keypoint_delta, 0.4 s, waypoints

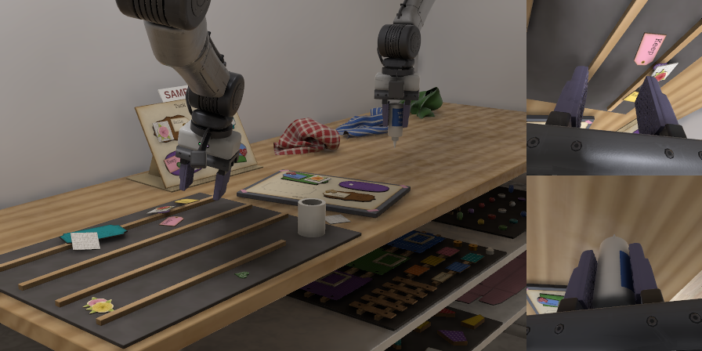R 293 331 1685, 0 100 0, 98 0 -22, 31. L -103 363 1276, -16 97 19, -94 -21 27, 50. Base. Camera 441, 0 26 97, 100 0 0

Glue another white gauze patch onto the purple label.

R500500500504499499495499501 L379510398489497496494488559 B500500500
